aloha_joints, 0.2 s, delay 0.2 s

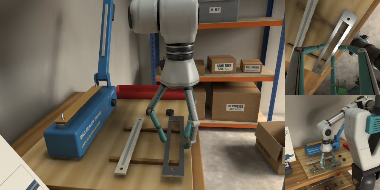R joints 90 14 -114 104 -97 67 91, 361 59 37, 0 0 -100, -100 -1 0, 49, tips 0 -37 199, 24 16 198, -23 16 198. Torso joints 446. Base. Camera 351 551 349, 18 -91 -36, -98 -17 -6
[1.571, 0.241, -1.984, 1.818, -1.686, 1.169, 1.596, 0.28, 0.000, -0.037, 0.199, 0.024, 0.016, 0.198, -0.023, 0.016, 0.198, 0.446, 0.000, 0.000, 0.000]

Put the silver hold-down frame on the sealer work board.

[1.557, 0.237, -1.992, 1.810, -1.701, 1.160, 1.598, 0.20, 0.000, -0.027, 0.198, 0.023, 0.009, 0.197, -0.022, 0.009, 0.197, 0.446, 0.000, 0.000, 0.000]
